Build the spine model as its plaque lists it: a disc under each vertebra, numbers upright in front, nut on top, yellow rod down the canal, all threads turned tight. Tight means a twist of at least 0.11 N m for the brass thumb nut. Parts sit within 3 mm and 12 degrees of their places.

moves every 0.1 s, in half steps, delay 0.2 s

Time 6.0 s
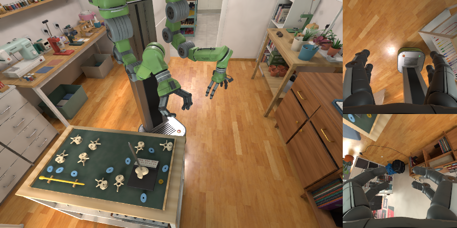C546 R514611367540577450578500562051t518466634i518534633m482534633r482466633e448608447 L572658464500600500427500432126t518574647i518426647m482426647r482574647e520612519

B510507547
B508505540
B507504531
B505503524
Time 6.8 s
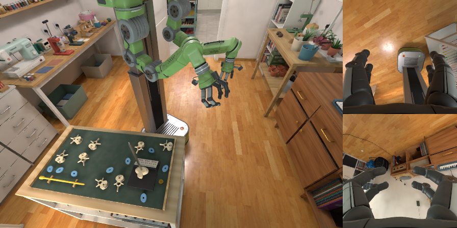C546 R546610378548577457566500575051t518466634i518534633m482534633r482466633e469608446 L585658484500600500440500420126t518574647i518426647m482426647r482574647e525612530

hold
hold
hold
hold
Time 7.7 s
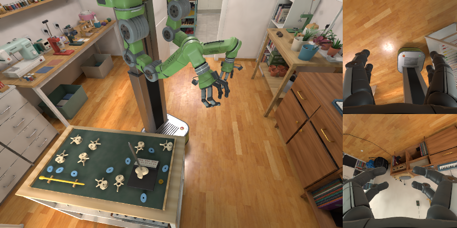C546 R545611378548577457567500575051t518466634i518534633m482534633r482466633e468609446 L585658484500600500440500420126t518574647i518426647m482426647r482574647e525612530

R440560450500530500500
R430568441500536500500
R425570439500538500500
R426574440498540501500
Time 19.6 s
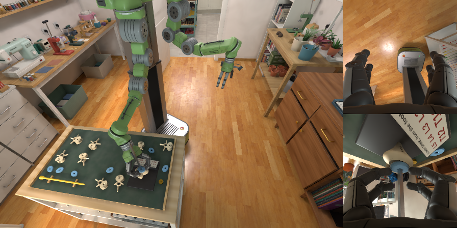C546 R450688336540577449579499561030t518478630i518524630m482522630r482478630e443628442 L585658484500600500440500420126t518574647i518426647m482426647r482574647e525612530

R501500504t500498500i500502500m500502500r500498500
Rt500497500i500503500m500503500r500497500
Rt500497501i500504500m500504500r500496500
Rt500495500i500504500m500506500r500494500
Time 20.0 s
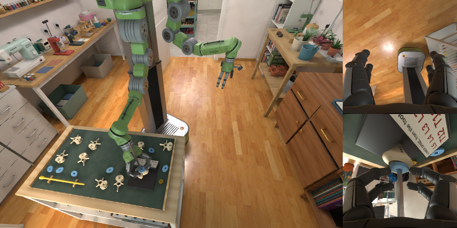C546 R451689336540577449579499561035t518475631i518526630m482523630r482477630e443628442 L585658484500600500440500420126t518574647i518426647m482426647r482574647e525612530

Ri500502500
hold
Rm500502501r500498501
R492498512t500497501i500503502m500504502r500496502
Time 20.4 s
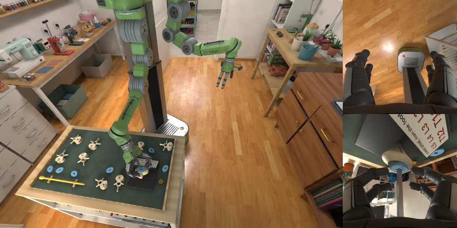C546 R451689336540577449579499561042t518471631i518529630m482529630r482472630e443628442 L585658484500600500440500420126t518574647i518426647m482426647r482574647e525612530

R480496527t500494506i500509508m500509508r500491508
R470494539t500493507m500508508r500492508
R466492545
R475488535499506498500t500497503
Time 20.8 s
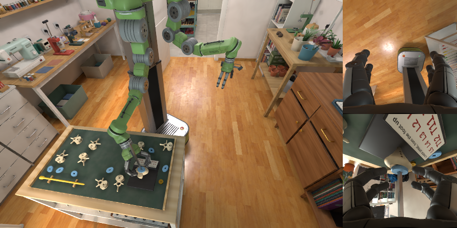C546 R446688342539577449580499561057t518464637i518538637m482537638r482463638e443628446 L585658484500600500440500420126t518574647i518426647m482426647r482574647e525612530

R493478509497516499500
R507470489500530500500t500498501
R515462477501544502500t500500499
R518460480501556502500t500500499
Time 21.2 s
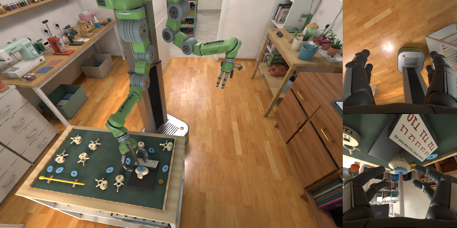C546 R444683343531576443589499546060t518462639i518538638m482538639r482462639e445628452 L585658484500600500440500420126t518574647i518426647m482426647r482574647e525612530

R517462487500562500500
R516466496500564500500t500500501
R515472505500566500500
R512480515498566501500
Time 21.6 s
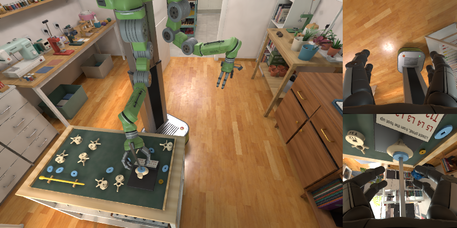C546 R447676340505577436600499508060t518462638i518538638m482538639r482462639e448626457 L585658484500600500440500420126t518574647i518426647m482426647r482574647e525612530

R512486521498566501500
R513492529500566500500
R515496535500568500500
R518504542500568500500
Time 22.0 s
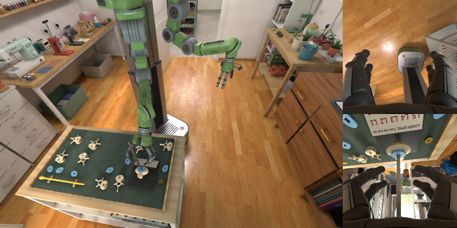C546 R450673344474577441591500459060t518462639i518538638m482538639r482462639e450624457 L585658484500600500440500420126t518574647i518426647m482426647r482574647e525612530

R523508549500566500500
R528514556502566499500
R532520563501564497500
R539526569502564499500
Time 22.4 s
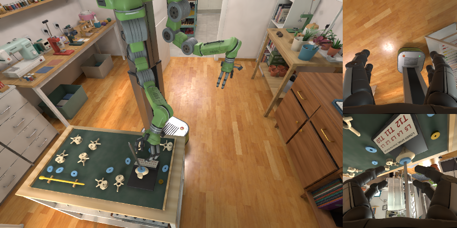C546 R454675355449576460561499421060t518462639i518538638m482538639r482462639e455623450 L585658484500600500440500420126t518574647i518426647m482426647r482574647e525612530

R547532574502564499500
R556540575502560499500
R568548577504556499500
R572556571503548497500
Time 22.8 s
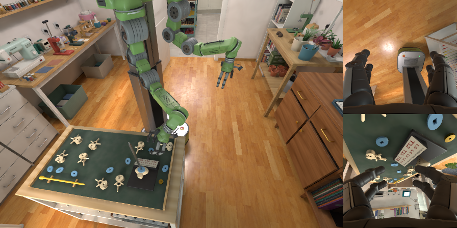C546 R464682371436576487519499402060t518462639i518538638m482538639r482462639e462620443 L585658484500600500440500420126t518574647i518426647m482426647r482574647e525613530

R568566560503538497500
R551564543503526497500
R526554522501514497500
R508536510
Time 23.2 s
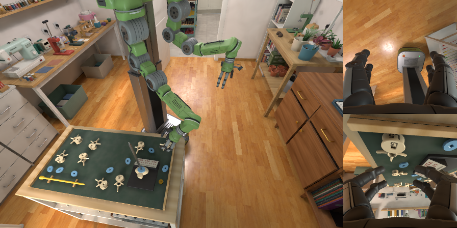C546 R479695384435576505491499400060t518462639i518538638m482538639r482462639e473618435 L585658484500600500440500420126t518574647i518426647m482426647r482574647e525613530

R500516504
hold
hold
hold
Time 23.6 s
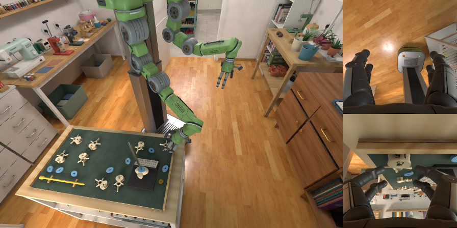C546 R480700385436577507489500401060t518462639i518538638m482538639r482462639e474619434 L585658484500600500440500420126t518574647i518426647m482426647r482574647e525612530

hold
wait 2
R498516501t500502497i500497496m500498496r500502496
R500532500t500508492i500491493m500492492r500508492
R501528502t500511493i500494497m500494497r500506497
